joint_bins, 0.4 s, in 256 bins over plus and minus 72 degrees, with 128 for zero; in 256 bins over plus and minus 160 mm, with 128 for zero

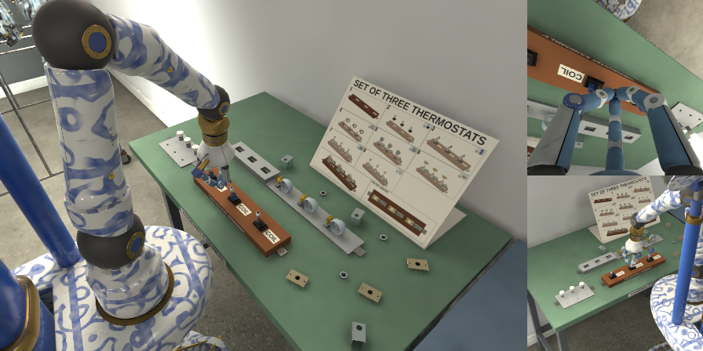R joints -42 5 -11 132 11 41 -78, 325 194 944, -2 12 -99, -18 98 12, 6, tips 0 -10 146, 9 5 146, -10 6 147. Torso joints 513. Base. Camera 124 -490 1559, 34 68 -65, 89 -46 -2

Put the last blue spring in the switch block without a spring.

148 126 116 127 132 135 93 0 128 128 128 128 128 128 128 128 128 128 128 128 128
